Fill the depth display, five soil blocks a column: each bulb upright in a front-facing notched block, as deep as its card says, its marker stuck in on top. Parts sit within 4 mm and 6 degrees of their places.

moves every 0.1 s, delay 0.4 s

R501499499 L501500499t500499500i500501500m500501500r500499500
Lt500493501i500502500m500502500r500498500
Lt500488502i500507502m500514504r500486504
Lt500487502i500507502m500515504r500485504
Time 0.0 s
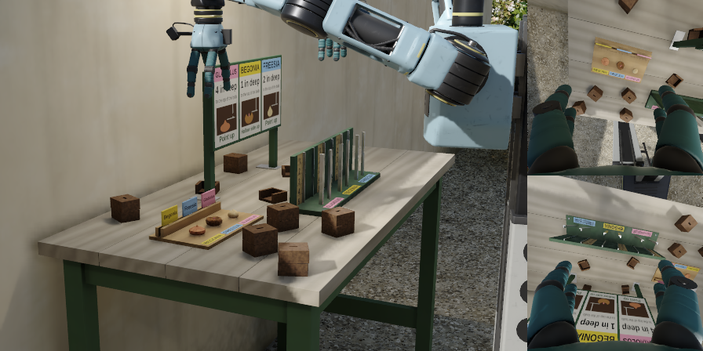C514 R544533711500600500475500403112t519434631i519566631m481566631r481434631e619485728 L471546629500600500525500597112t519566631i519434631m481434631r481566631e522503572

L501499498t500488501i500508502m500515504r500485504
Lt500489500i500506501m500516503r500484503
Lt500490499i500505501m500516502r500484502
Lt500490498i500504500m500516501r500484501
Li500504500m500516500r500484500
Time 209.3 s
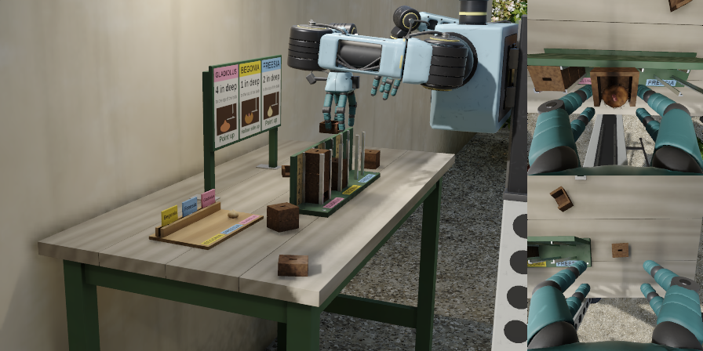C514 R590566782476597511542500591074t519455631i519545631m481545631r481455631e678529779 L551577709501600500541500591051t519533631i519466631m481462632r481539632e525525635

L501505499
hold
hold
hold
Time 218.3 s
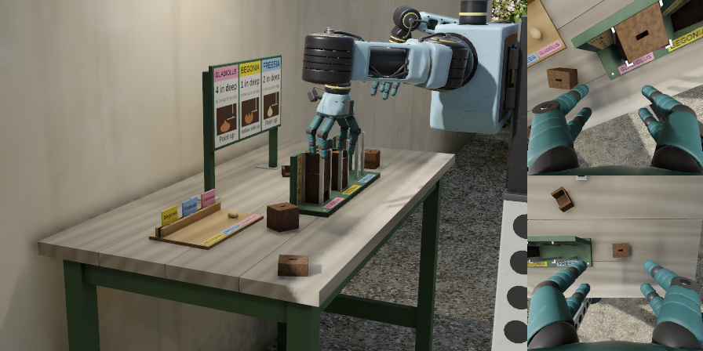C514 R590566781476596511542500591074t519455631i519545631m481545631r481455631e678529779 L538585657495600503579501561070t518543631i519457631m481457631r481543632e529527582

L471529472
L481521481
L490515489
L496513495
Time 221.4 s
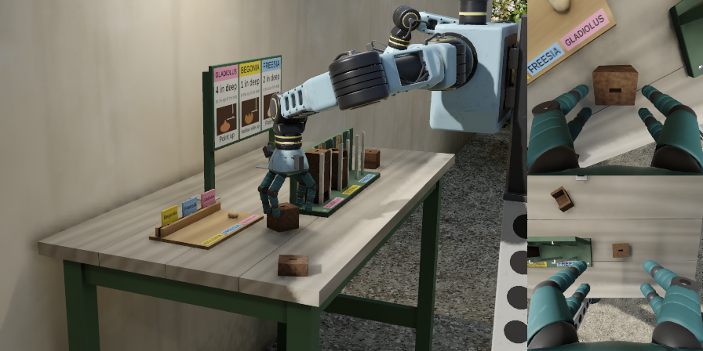C514 R590566781476596511542500591074t519455631i519545631m481545631r481455631e678529779 L514612633500600499584500554070t518543631i519457631m481457631r481543632e542535566

hold
hold
Lt500490500i500511500
hold
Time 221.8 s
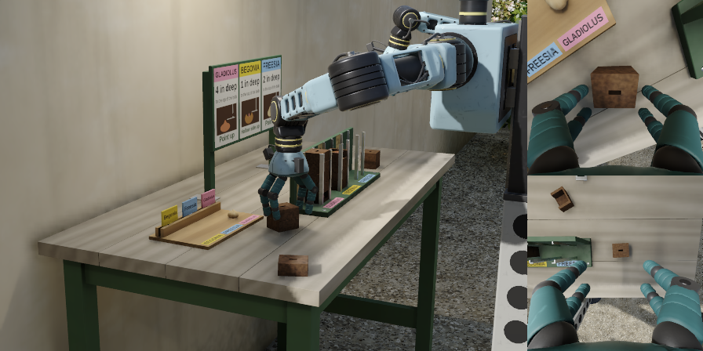C514 R590566781476597511542500591074t519455631i519545631m481545631r481455631e678529779 L514613633500600500584500554070t518543631i519457631m481457631r481543632e542535566

hold
hold
Lt500496500i500504500
Lt500495500i500507499
Lt500493500i500509499
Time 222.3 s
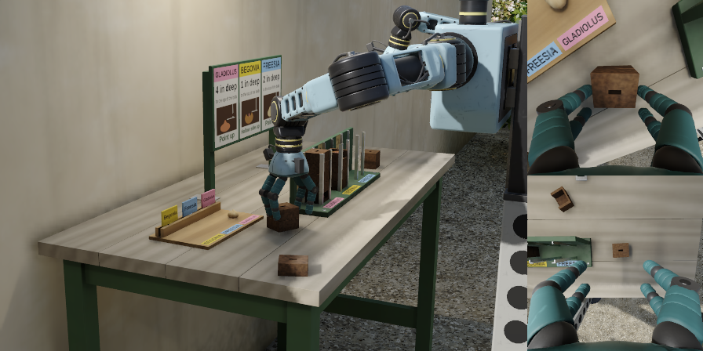C514 R590566781476597511542500591074t519455631i519545631m481545631r481455631e678529779 L514614633500600500584500554055t518535631i519465631m481457631r481543632e542535566

Lt500493499i500509498
Lt501493499i500510498
Li500511498
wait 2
L501494500
L501486500
L503473505500499501500
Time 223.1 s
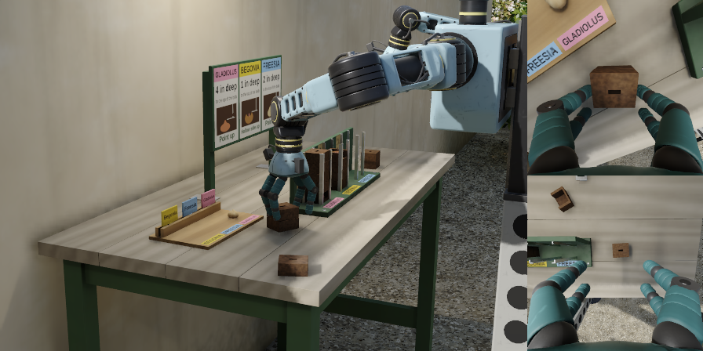C514 R590566781476596511542500591074t519455631i519545631m481545631r481455631e678529779 L514614633500600500584500554052t519533631i519465631m481457631r481543632e542535566

L506462511500498500500
L512451522500495500500e490488509
L517445533499493499500e483484519
L522443544499491499500e475480528
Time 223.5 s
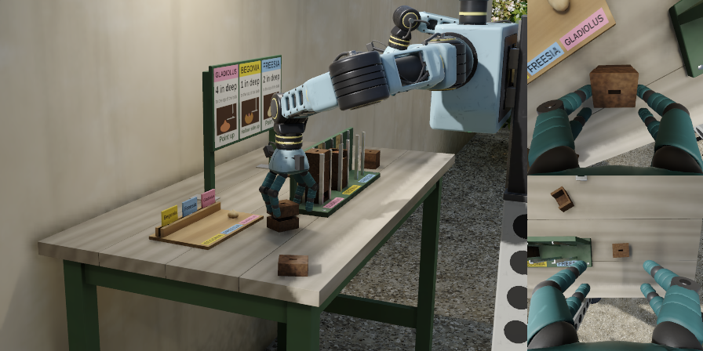C514 R590566781476597511542500591074t519455631i519545631m481545631r481455631e678529779 L514609633500600500584500554052t519533631i519465631m481457631r481543632e542535565

L526447550499490499500
L529456557499488499500
L532467563499487498500
L534480567499486498500
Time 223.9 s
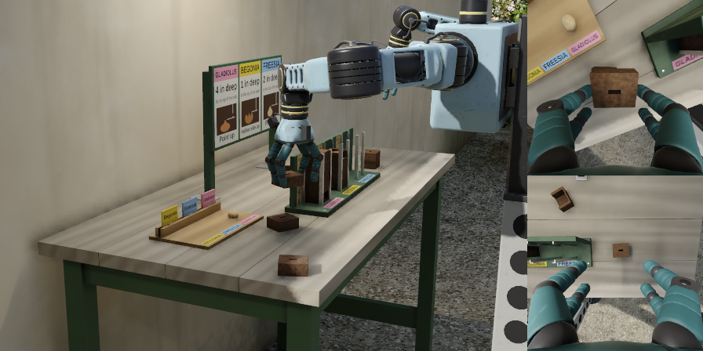C514 R590566781476597511542500591074t519455631i519545631m481545631r481455631e678528779 L519592643500600499580501560052t519533631i519465631m481457631r481543632e538530570

L535490570499486498500
L536496571500485498500e482491577
L537499571500485498500e490492579
L537500570501485498500e498493577
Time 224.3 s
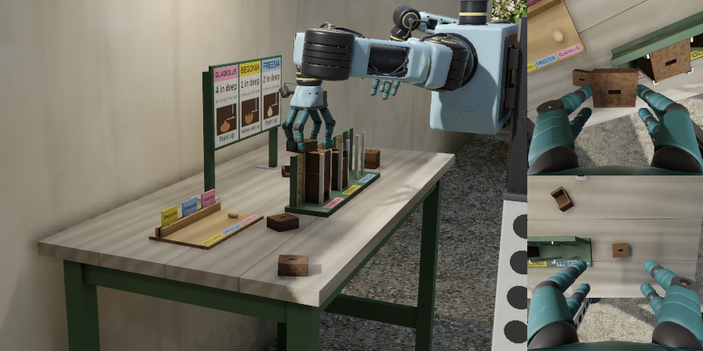C514 R590566781476597512542500591074t519455631i519545631m481545631r481455631e678529779 L528579661501600498572501570052t519533631i519465631m481457631r481543632e529525583

L536500568501486498500
L532500562501487499500
L527500552501489499500
L520500537501492499500
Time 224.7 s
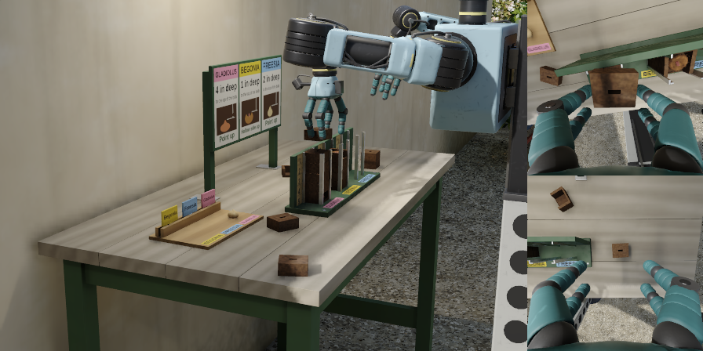C514 R590566781476597511542500591074t519455631i519545631m481545631r481455631e678529779 L541578689504600496557501582052t519533631i519465631m481457631r481543632e522520616

L514501524502495499500
L507505512
L503509504
L501510500
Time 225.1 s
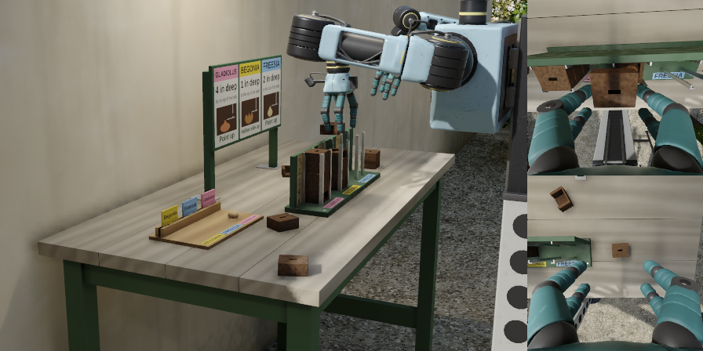C514 R590566782476597511542500591074t519455631i519545631m481545631r481455631e678529779 L550578707506600496546501589052t519533631i519465631m481457631r481543632e525520633

L501508499
L501505499
L501503499
hold
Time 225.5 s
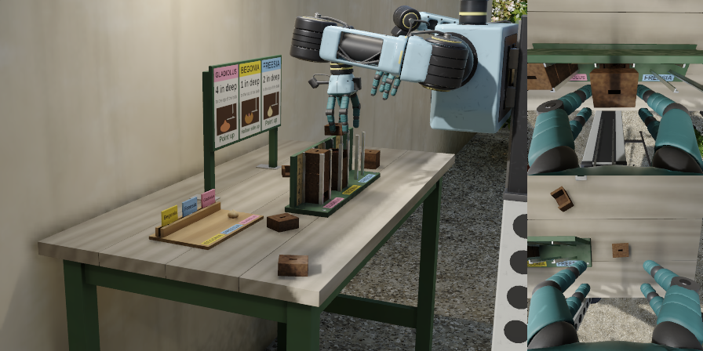C514 R590566781476596511542500591074t519455631i519545631m481545631r481455631e678529779 L553580711507600497543500590052t519533631i519465631m481457631r481543632e527521640

hold
hold
hold
hold
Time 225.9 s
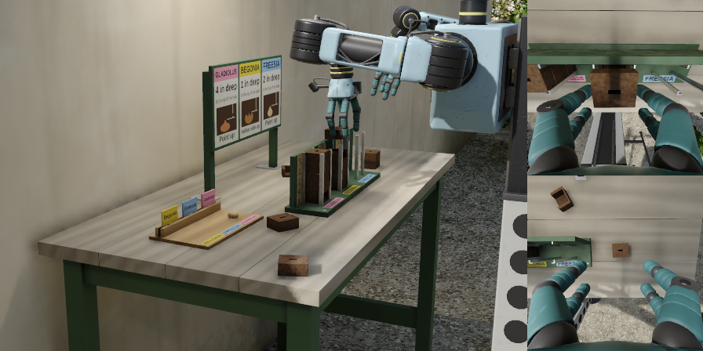C514 R590566781476596511542500591074t519455631i519545631m481545631r481455631e678529779 L553582711507600497543499590052t519533631i519465631m481457631r481543632e527522640

hold
L500499498
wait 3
L500502498499500500500
L500504498499500499500
L500505498
L500505499500501499500
L499505499501501501500
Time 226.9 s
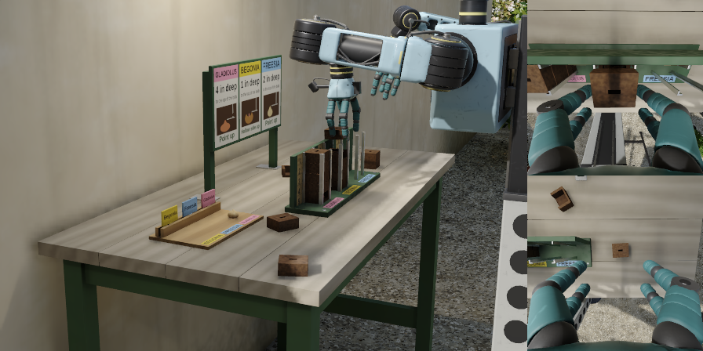C514 R590566781476596511542500591074t519455631i519545631m481545631r481455631e678529779 L553582711507600497543500590052t519533631i519465631m481457631r481543632e527522640

L499505499501500502500
L500505499502500504500
L502505498502500504500
L502505498502500505500
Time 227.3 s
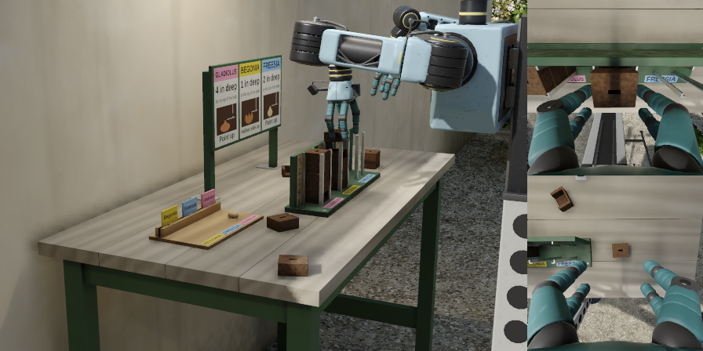C514 R590566781476597511542500591074t519455631i519545631m481545631r481455631e678529779 L553584711508600496543500590052t519533631i519465631m481457631r481543632e527523640

L501504498502500504500
L501503498
hold
hold
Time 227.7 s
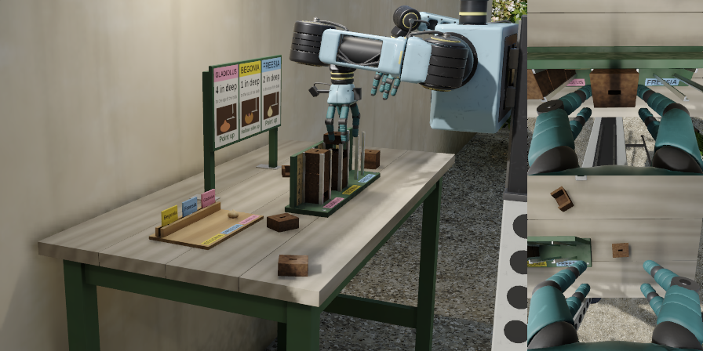C514 R590566781476596511542500591074t519455631i519545631m481545631r481455631e678529779 L553586711503600498544500590052t519533631i519465631m481457631r481543632e526523640

hold
L500503498
L500506498
L500509499
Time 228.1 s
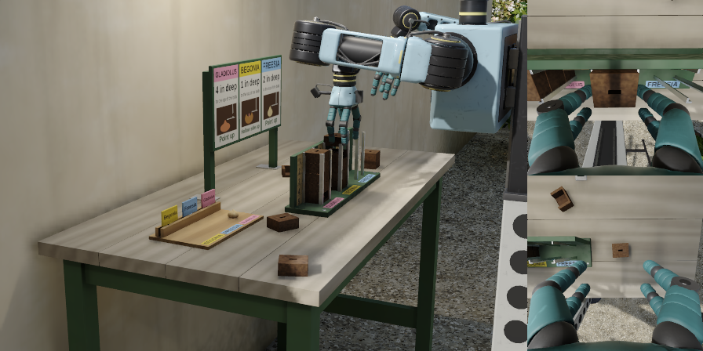C514 R590566781476597511542500591074t519455631i519545631m481545631r481455631e678529779 L553587711501600500544500590052t519533631i519465631m481457631r481543632e526523639

L500509499
L500508499
L501505498
L501503498
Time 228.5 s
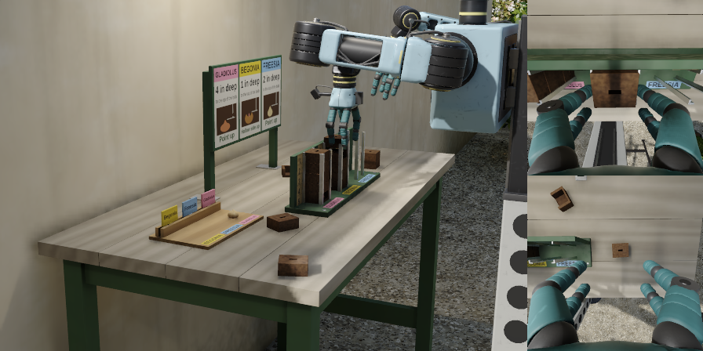C514 R590566782476596511542500591074t519455631i519545631m481545631r481455631e678529779 L553589711501600500544500590052t519533631i519466631m481457631r481543632e526524640

hold
hold
hold
Lt500515500i500489500m500491500r500509500
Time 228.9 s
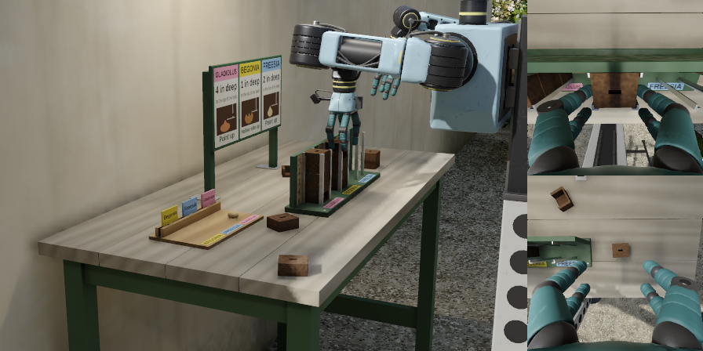C514 R590566781476596511542500591074t519455631i519545631m481545631r481455631e678529779 L553591711501600500544500590052t519533631i519466631m481457631r481543632e526525640

Lt500524498i500485500r500510500
Lt500526497i500485499m500485497r500515497
Lt500506499i500493500m500485497r500515497
Lt499492501i500501500m500485496r500515496
Lt499487502i500505501m500486496r500514496
Lt499491501m500489496r500512496
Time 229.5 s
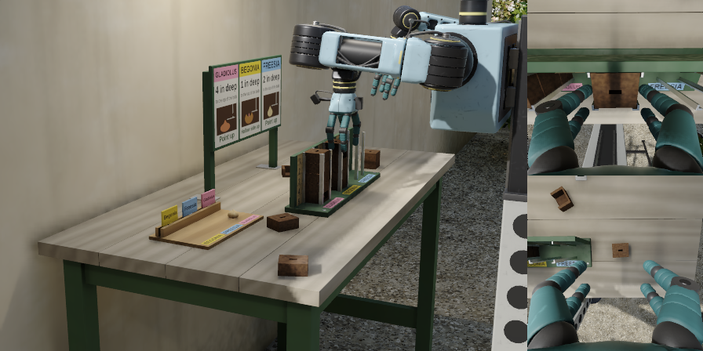C514 R590566781476597511542500591074t519455631i519545631m481545631r481455631e678529779 L553591711501600500544500590077t520550631i519456631m481450632r481550632e526525640

Li500503500m500491497r500510496
Lm500493498r500508497
Lm500494498r500507497
Lm500494498r500505498
